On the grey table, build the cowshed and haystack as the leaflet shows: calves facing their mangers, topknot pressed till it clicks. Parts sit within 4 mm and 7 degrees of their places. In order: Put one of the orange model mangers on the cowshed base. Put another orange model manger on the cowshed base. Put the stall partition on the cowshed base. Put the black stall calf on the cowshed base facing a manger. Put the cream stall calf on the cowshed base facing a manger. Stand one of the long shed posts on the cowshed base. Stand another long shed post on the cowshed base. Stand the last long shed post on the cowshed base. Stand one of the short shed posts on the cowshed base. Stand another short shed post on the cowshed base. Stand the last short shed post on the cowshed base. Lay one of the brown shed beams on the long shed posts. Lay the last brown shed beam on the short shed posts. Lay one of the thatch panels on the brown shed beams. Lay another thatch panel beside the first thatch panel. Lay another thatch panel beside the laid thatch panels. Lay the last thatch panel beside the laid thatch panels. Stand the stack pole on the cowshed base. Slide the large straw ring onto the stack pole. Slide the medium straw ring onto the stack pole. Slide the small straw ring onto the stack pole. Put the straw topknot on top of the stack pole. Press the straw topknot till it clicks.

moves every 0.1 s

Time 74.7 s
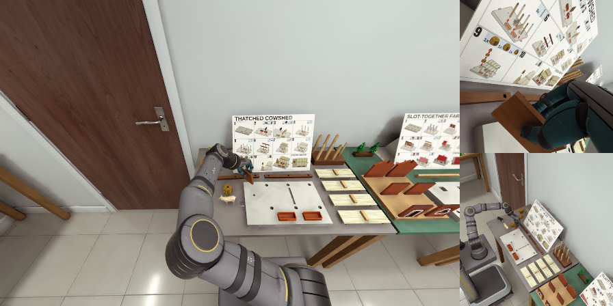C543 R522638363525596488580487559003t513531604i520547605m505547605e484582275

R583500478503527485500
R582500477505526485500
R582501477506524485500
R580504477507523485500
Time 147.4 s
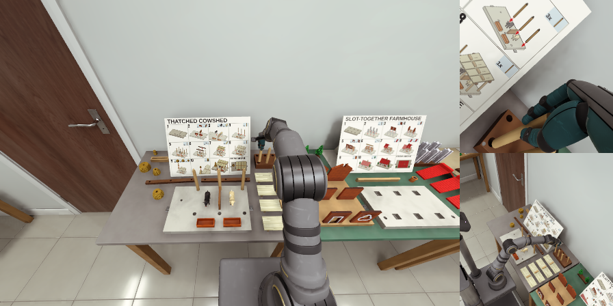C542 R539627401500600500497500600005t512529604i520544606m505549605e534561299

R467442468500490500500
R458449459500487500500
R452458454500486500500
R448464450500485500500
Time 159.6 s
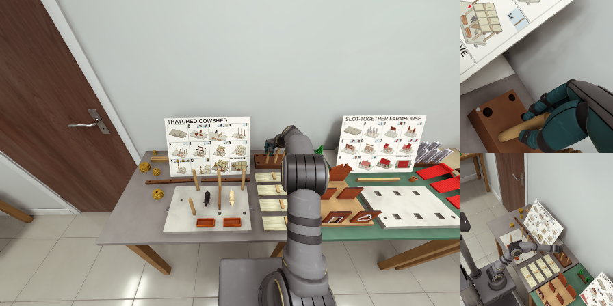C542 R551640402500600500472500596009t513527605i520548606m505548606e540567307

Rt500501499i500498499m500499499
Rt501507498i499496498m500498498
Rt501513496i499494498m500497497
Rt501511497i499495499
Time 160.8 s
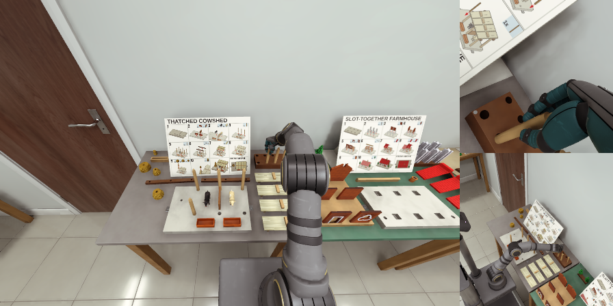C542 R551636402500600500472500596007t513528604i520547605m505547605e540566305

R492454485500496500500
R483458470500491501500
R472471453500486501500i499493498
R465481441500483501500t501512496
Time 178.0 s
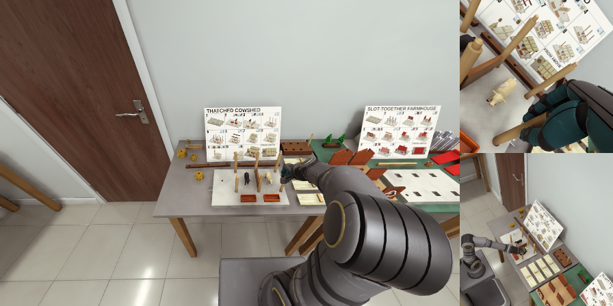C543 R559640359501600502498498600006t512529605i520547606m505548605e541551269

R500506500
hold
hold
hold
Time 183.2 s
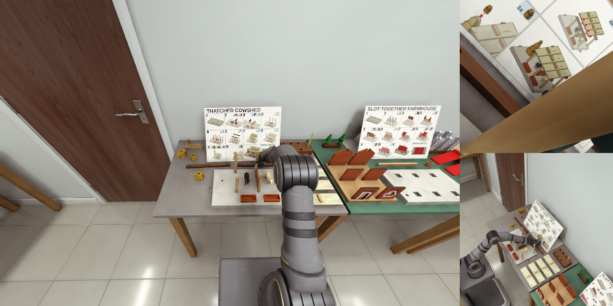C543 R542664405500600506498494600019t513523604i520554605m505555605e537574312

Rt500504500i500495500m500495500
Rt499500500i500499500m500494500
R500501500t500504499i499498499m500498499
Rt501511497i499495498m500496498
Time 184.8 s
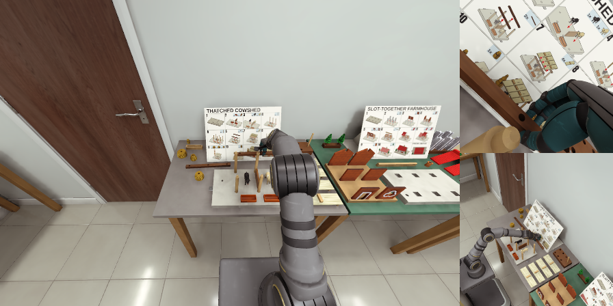C543 R541639405500600507498493600013t513525604i520551605m505551605e531566303

R492433477
R488441465
R486454459499501500500
R487468460
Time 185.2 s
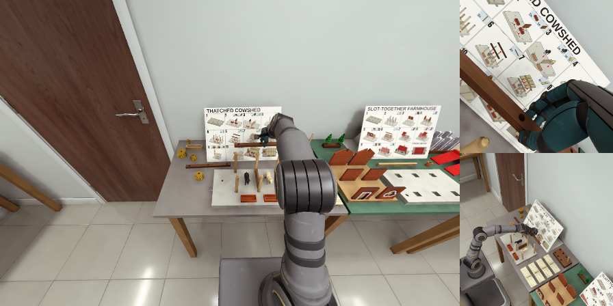C543 R538618395500600507498493600013t513525604i520551605m505551605e530557290

R491488472
R495504485
R499510495
hold
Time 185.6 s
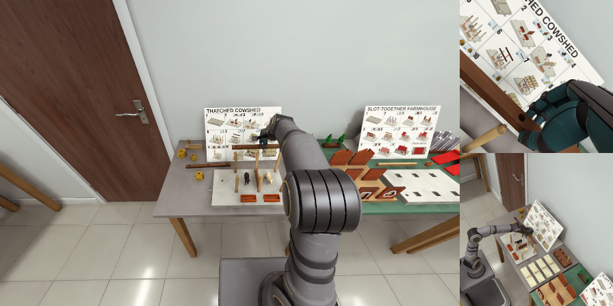C543 R536616388500600506498494600013t513525604i520551605m505551605e531554283

R501503500
hold
hold
R500500500499500501500
R501502500499499502500
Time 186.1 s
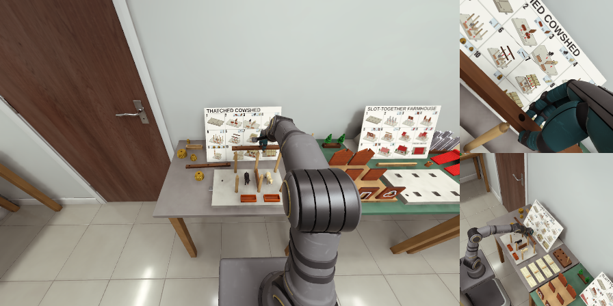C543 R536617388500600506499494600013t513525604i520551605m505551605e531554284

R501504500498498503500
R501506500498498503500
R501507500
R501507500
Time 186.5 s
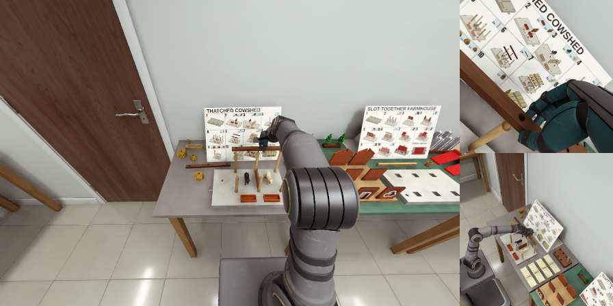C543 R536619388497600504497496600013t513525604i520551605m505551605e531555285

R500507500
R500507500
R500506500
R501506500
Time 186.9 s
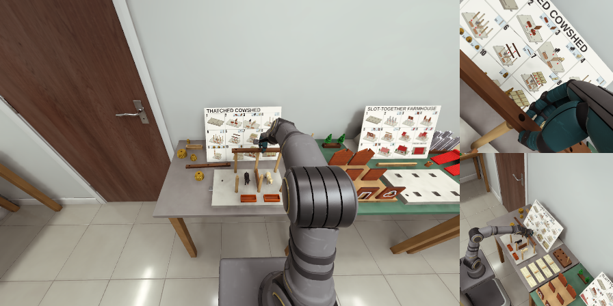C543 R536621388497600503497496600013t513525604i520551605m505551605e531555285

R501505501
R501505501500501500500
R501505501
R500505500
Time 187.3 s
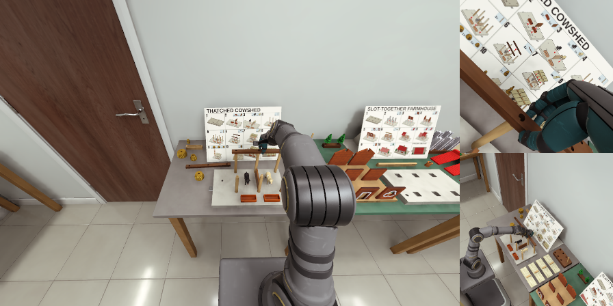C543 R536623388497600504497496600013t513525604i520551605m505551605e531555286

R501504500
R501503500
hold
hold
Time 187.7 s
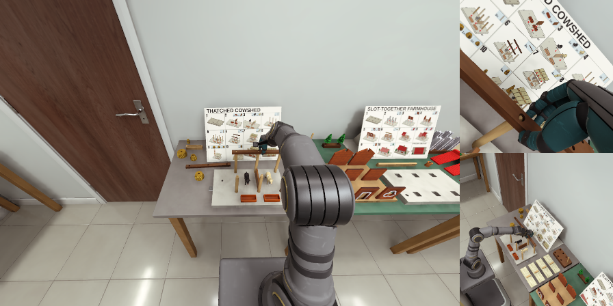C543 R536624388497600504498496600013t513525604i520551605m505551605e531555286

R500501500t501513496i498493498m500495498
Rt500505499i499497499m500498499
Rt500499500i500501500m500501500
Rt500499500m500501500
R500499501t500498500i501502500m500502500
R500497501t500498500i500502500m500502500
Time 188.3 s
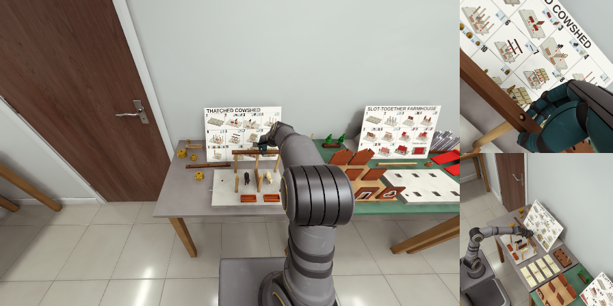C543 R536624388497600503498496600018t513523604i521553605m505553605e531555286

R501490501t500495500i500507500m500506500
R498483501t500498500i500504500m500504500
R485476503t500497500i500506500m500506500e493500496
R468473507500499500500e487502499
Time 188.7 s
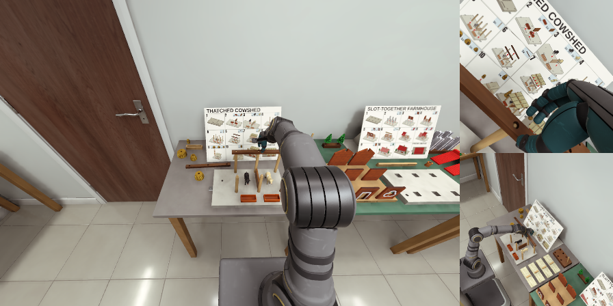C543 R533619389497600504498496600026t512520604i521558605m505558605e531555285

R447477512499499499500
R433484516499499499500
R425491517499499499500
R421497518499498499500
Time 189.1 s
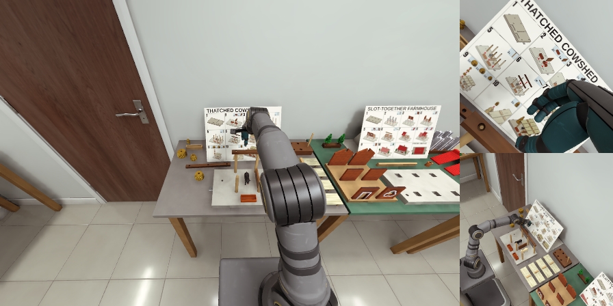C543 R512613394498600502496498600029t512519604i520560605m505560605e523557288

R422508517499498499500
R424519517499498499500
R427529516499498499500
R428534516
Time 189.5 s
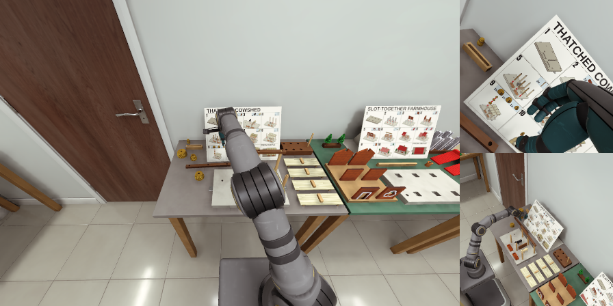C543 R488619399500600501494499600029t512519604i520560605m505560605e512566296

R432540515499498500500
R439546513
R459556509500499500500
R479562504
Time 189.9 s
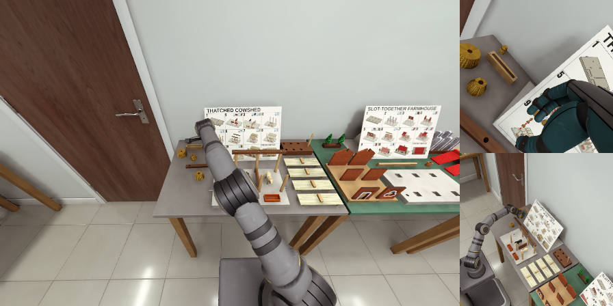C543 R469635403500600500493500600029t512519604i520560605m505560605e503580303

R493556501
R500542500
R501524500
hold
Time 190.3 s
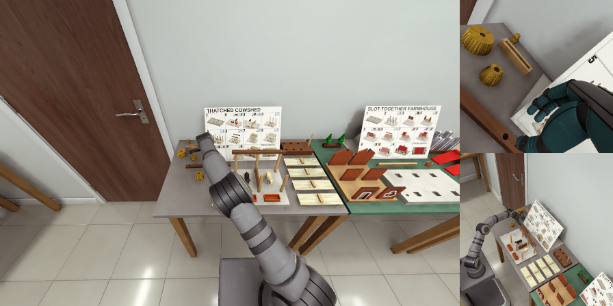C543 R468649403500600500493500600029t512519604i520560605m505560605e500585305

hold
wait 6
R502499500
hold
hold
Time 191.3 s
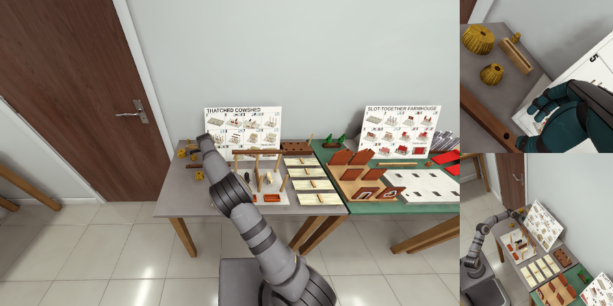C543 R468649403500600500493500600029t512519604i520560605m505560605e500585305

hold
R501506500
R501514500
R501528500
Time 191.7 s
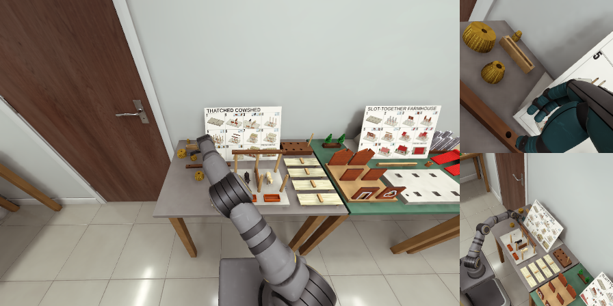C543 R468651403500600500493500600029t512519604i520560605m505560605e499585305

R501537500t500502500i500497500m500498500
R501537500t501504500i499499500m500499500
R501529500t501508499i499497500m500497500
R501517500t500504500i500496500m500496500
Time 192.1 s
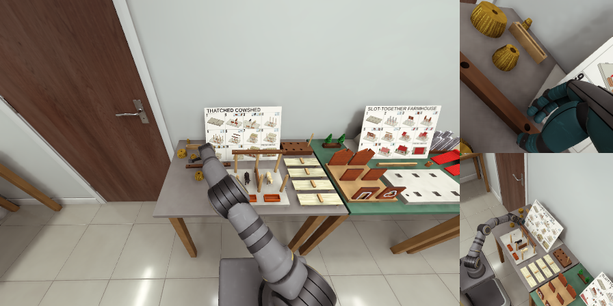C543 R468662403500600500493500600022t513523604i520558605m505558605e498590307

Rt500504500i500495500
Ri500495500m500496500
Rt500503500i500495500m500496500
Rt500499500i500497500m500496500
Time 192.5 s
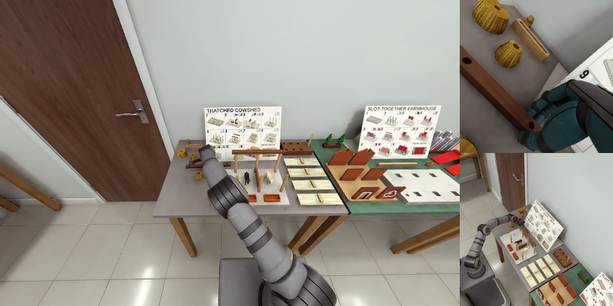C543 R468664403500600500493500600016t513525604i520553606m505554605e498591307

Ri500501500m500496500
Rt500505498i499497499m500499499
Rt501513496i499494498m500497498
Rt502518494i499491497m500495497
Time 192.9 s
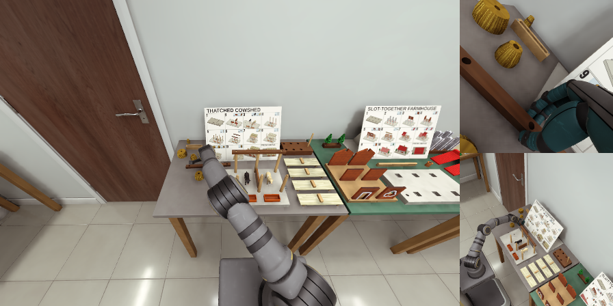C543 R468664403500600500493500600014t513526604i520552605m505553605e498591307

Rt501516495
Rt501514496
hold
Rt502514496
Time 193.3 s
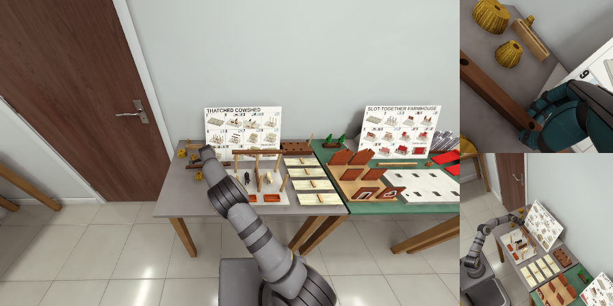C543 R468664403500600500493500600013t513527604i520552605m506553605e498591307

hold
hold
R501491500
R501481500
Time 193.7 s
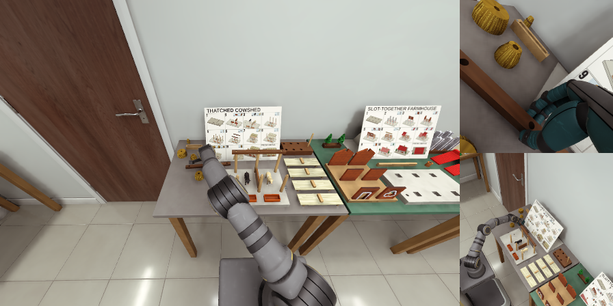C543 R468663403500600500493500600013t513527604i520552605m506553605e498590307

R501461500e501486493
R501445500
R502431499
R504424498499500500500
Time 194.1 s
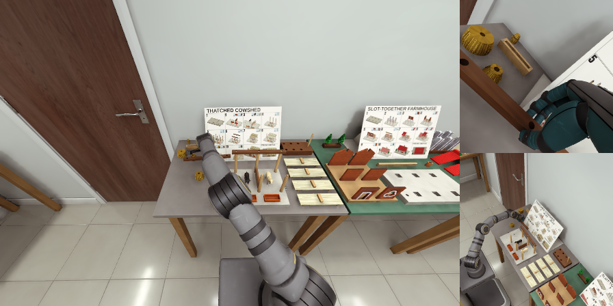C543 R468645403500600500493500600013t513527604i520552605m506553605e499585304

R512423494498497501500
R522425489498493502500
R535434480498491503500
R546444472497491503500
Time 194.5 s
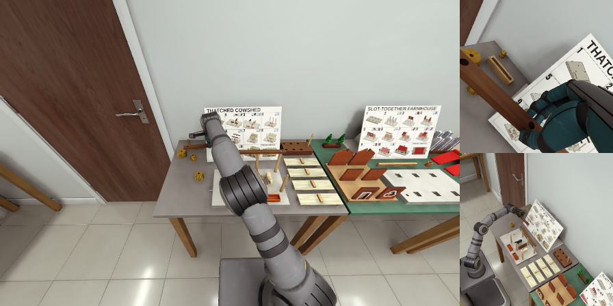C543 R476622399498600498486501599013t513527604i520552605m506553605e506574300

R555458465497493502500
R561469460498495502500
R564480457
R565488455499500500500
